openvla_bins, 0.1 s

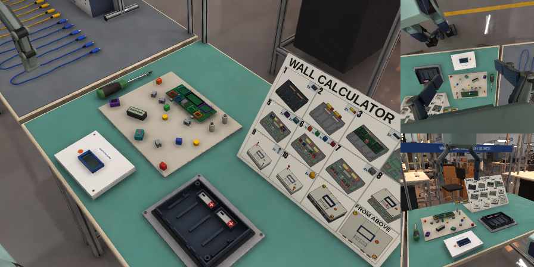R -359 -151 718, 0 68 73, -76 -47 44, 138. Base. Camera 790, 0 -68 -73

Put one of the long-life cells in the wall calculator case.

128 128 128 128 128 128 255 134 135 126
